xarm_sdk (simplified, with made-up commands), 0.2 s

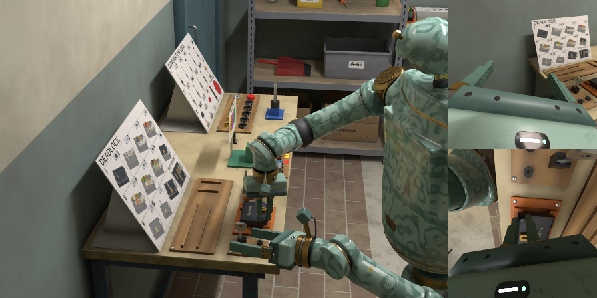R 467 -128 39, 0 -1 -100, 100 0 0, 15. L 579 178 179, 83 -56 -7, -55 -78 -30, 110. Base. Camera 812 1299 966, -15 -89 -44, -99 17 -1
right.set_servo_cartesian([467.1, -127.5, 39.2, 179.8, 0.5, 89.9])
right.set_gripper_position(113)
left.set_servo_cartesian([578.7, 177.6, 178.6, -103.4, -72.3, -111.0])
left.set_gripper_position(850)
base.move(0.0, 0.0, 0.0)

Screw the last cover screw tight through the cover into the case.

right.set_servo_cartesian([467.0, -127.5, 39.2, 179.9, 0.5, 90.0])
right.set_gripper_position(92)
left.set_servo_cartesian([578.7, 177.4, 178.6, -103.3, -72.3, -111.1])
base.move(0.0, -0.1, 0.0)
